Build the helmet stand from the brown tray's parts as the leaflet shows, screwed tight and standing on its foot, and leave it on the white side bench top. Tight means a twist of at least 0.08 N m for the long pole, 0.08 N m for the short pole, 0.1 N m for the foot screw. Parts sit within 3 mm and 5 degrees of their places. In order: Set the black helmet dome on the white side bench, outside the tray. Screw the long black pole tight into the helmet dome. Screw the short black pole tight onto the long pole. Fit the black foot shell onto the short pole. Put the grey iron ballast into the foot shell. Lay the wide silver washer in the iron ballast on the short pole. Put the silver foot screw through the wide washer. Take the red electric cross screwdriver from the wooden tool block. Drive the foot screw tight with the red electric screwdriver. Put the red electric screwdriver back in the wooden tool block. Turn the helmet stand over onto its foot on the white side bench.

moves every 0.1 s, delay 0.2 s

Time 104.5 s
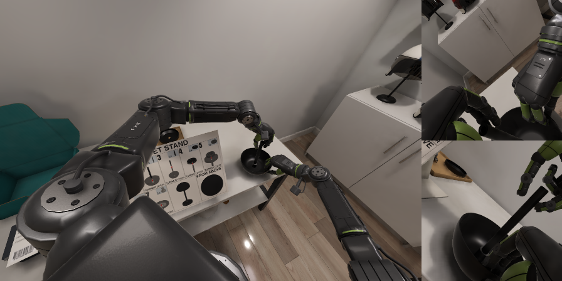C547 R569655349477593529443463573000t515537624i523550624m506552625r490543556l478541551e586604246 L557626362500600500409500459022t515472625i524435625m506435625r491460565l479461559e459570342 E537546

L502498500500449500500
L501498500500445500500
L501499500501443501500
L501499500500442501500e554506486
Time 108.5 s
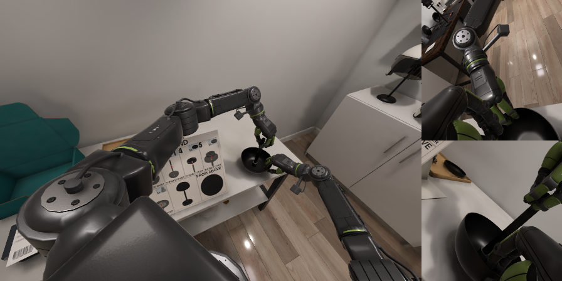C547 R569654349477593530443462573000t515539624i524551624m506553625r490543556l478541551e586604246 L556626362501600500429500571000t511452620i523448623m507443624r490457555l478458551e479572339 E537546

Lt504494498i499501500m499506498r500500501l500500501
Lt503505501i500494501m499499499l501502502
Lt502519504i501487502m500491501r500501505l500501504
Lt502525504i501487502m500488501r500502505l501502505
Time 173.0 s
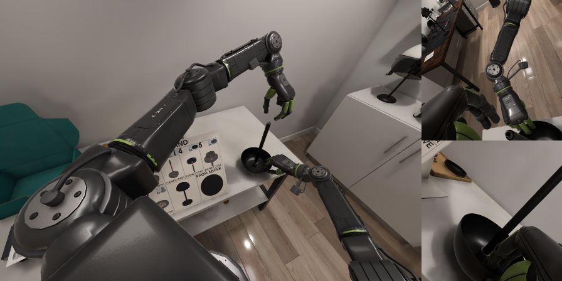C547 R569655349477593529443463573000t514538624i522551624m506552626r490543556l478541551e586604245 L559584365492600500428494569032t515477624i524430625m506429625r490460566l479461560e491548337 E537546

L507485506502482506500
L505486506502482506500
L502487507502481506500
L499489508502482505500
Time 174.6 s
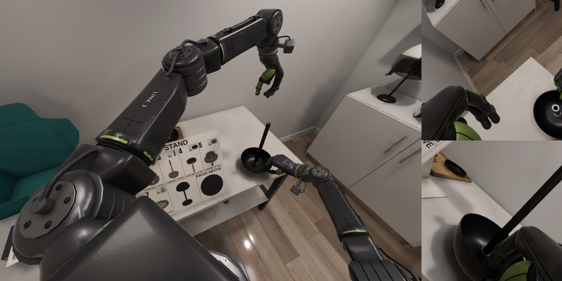C547 R569655349477593529443463573000t514538624i522550624m506552626r490543556l478541551e586604245 L551576386471595491411469465032t515477624i524430625m506429625r490460566l479461560e486536337 E537546

L481504513504481503500
L480503513504482502500
L478504513504482502500e490497502
L477504511504482503500
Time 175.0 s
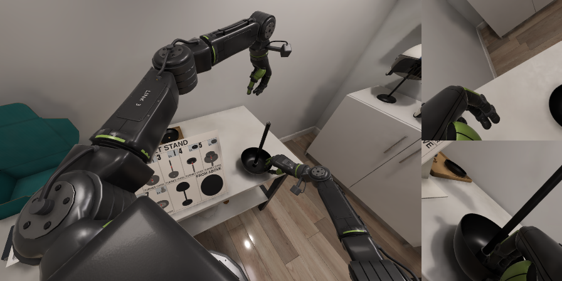C547 R569655349477593529443463573000t514538624i522550624m506552626r490543556l478541551e586604245 L543578392469594488426469440032t515477624i524430625m506429625r490460566l479461560e480536339 E537546

L477503510504482503500
L484502506503488502500
hold
L500499498500499500500
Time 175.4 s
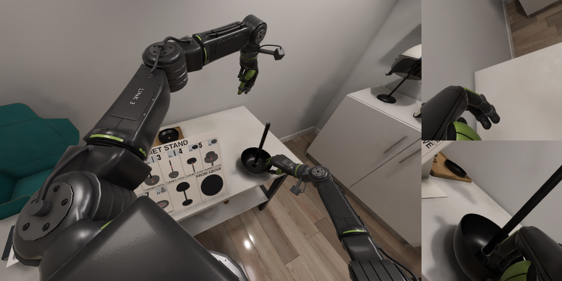C547 R569655349477593529443463573000t514538624i522550624m506552626r490543556l478541551e586604245 L534580398469594486445470422032t515477624i524430625m506429625r490460566l479461560e475535340 E537546

hold
L500499498
L491500501501494501500
L480502506503486502500
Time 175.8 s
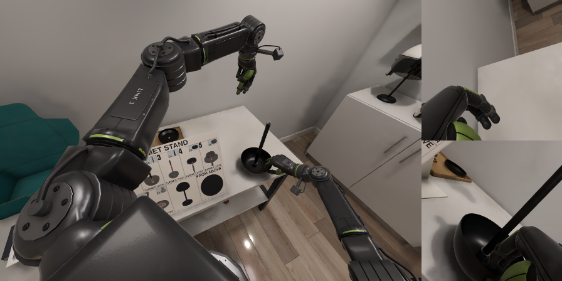C547 R569655349477593529443463573000t514538624i522550624m506552626r490543556l478541551e586604245 L533580398470594485447471420032t515477624i524430625m506429625r490460566l479461560e474535340 E537546

L472503509504482502500
L470504509503481502500
L469504508503481502500
L469504507503481502500
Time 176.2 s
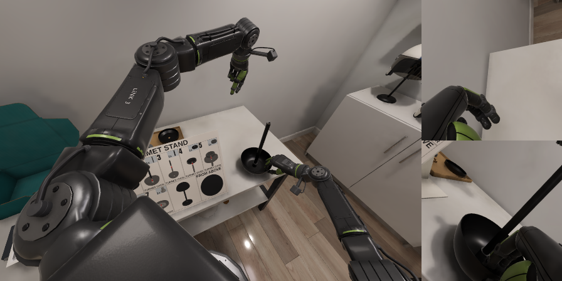C547 R569655349477593529443463573000t514538624i522550624m506552626r490543556l478541551e586604245 L525582402471594483465473410032t515477624i524430625m506429625r490460566l479461560e470535341 E537546

L468504507503481502500e490500501
L467505507502481502500e491500500
L466507506503482501500
L465509505503481501500
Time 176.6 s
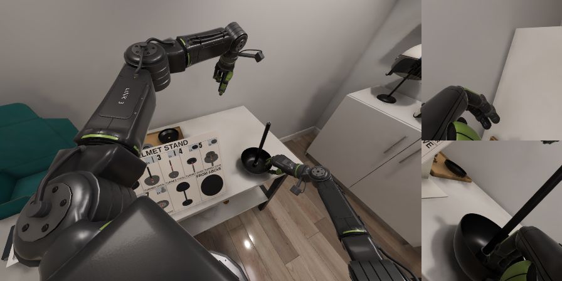C547 R569655349477593529443463573000t514538624i522550624m506552626r490543556l478541551e586604245 L511584405474594478493476403032t515477624i524430625m506429625r490460566l479461560e464535342 E537546

L465512505503481501500
L464515505504481501500
L463518504504482500500
L462520503505482500500
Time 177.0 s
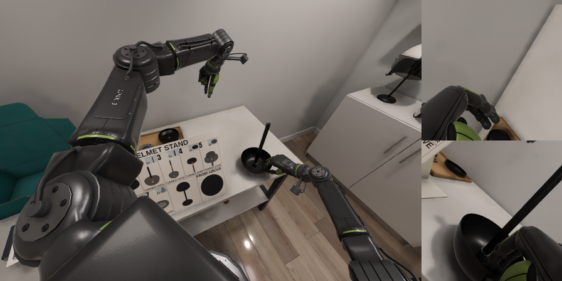C547 R569655349477593529443463573000t514538624i522551624m506552626r490543556l478541551e586604245 L496589409479595476521480404032t515477624i524430625m506429625r490460566l479461560e457537342 E537546

L460525502506482499500e479511500
L460529501506482499500e479511498
L458532501506482499500e478513496
L458534500507482498500e479515497
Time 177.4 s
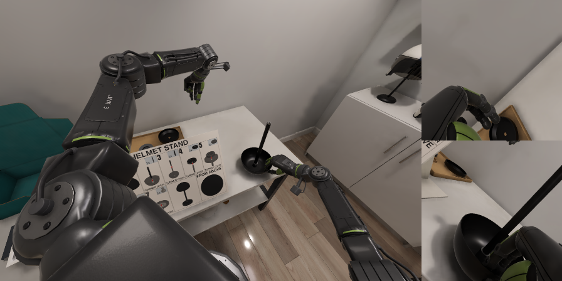C547 R569655349477593529443463573000t514538624i522550624m506552626r490543556l478541551e587604245 L480600411486597479545487412032t515477624i524430625m506429625r490460566l479461560e447541342 E537546

L458534500507482498500
L458535500507482498500
L459535500507482498500
L459534500508482498500
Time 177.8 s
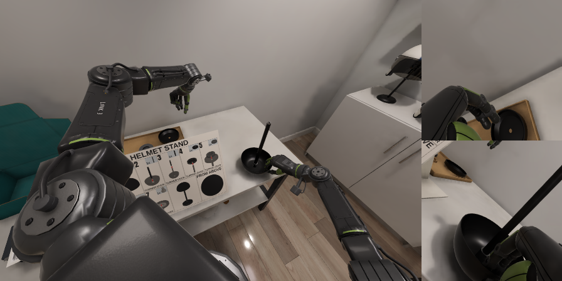C547 R569655349477593529443463573000t514538624i522550624m506552626r490543556l478541551e587604245 L462615412494599485567493426032t515477624i524430625m506429625r490460566l479461560e437547340 E537546

L459534500508483498500
Rt501511496i499493497 L459534500507483498500
L467534500505486499500
L477532500504490499500e508515502
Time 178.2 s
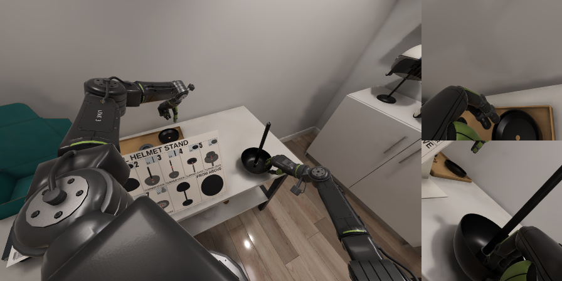C547 R569655349477593529443463573000t514538624i522551624m506552626r490543556l478541551e587604245 L445631413499600495584498446032t515477624i524430625m506429625r490460566l479461560e431554338 E537546

L488530499503494500500e512515503
L496526498e513515503
L500516498e511512503
L500505498e506505501
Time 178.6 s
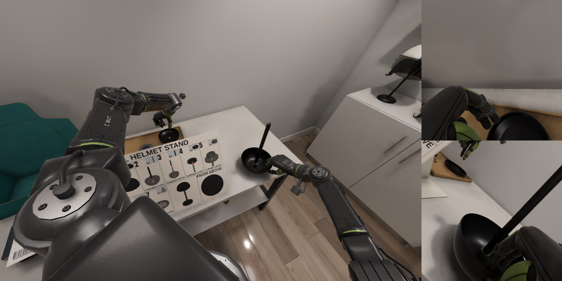C547 R569655349477593529443463573000t514538624i523551624m506552626r490543556l478541551e587604245 L436645414500600500591500458032t515477624i524430625m506429625r490460566l479461560e433561338 E537546

hold
L500498498
hold
hold
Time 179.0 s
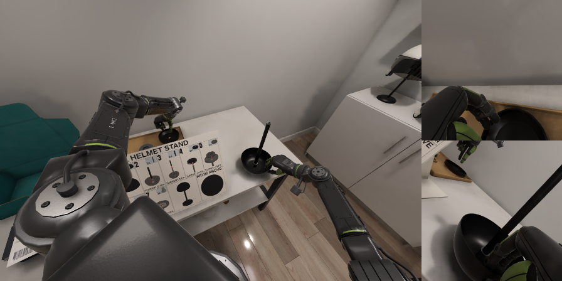C547 R569655349477593529443463573000t514538624i523551624m506552626r490543556l478541551e587604245 L436649414500600500591500458032t515477624i524430625m506429625r490460566l479461560e435563338 E537546

Lt500505501i500493501m500498501
Lt500522501i500476499m500484500r500500508l500501503
Lt500541495i499458492m500468497r498482537l500498522
Lt500549484i497454484m498455489r495443547l495470543
Lt500535483m498462486r497422529l490429530
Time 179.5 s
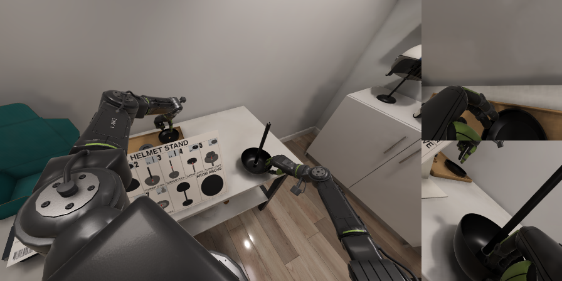C547 R569655349477593529443463573000t514538624i523551624m506552626r490543556l478541551e587604245 L436649414500600500591500458048t515484626i524420626m506424626r490460568l479461561e435563338 E537546

Lt499518487i499483489r500430499l489423501
Lt500506494m499488492l496448480
Lt500503496m500493495r501485492l501482487
L500499498t501499501i500503503m500503503r500502503l503499499
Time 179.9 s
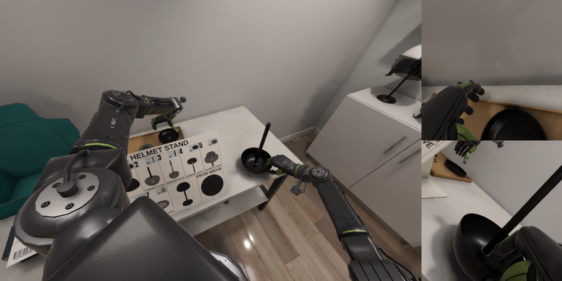C547 R569655349477593529443463573000t514538624i523551624m506552626r490543556l478541551e587604245 L436649414500600500591500458096t515533609i521374610m504376613r486384612l469396601e435563338 E537546

L501505497t500496504i500505504m500505504r500504504
L502514496t500496504i500505504m500505504r500505504
L503518495t500496504i500503503
L503518496t500498501i500501501
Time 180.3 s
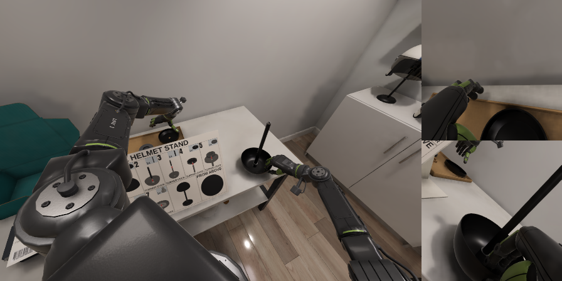C547 R569655349477593529443463573000t514538624i523551624m506552626r490543556l478541551e587604245 L436650413500600500591500458096t515534609i521374610m504375613r487374609l471380589e435564339 E537546

L501515497t500501500i500501501r500501501
L501513497t500499500i500502501
L500511497t500494504i500505503m500502501
L500510498t500499501i500501500m500499500
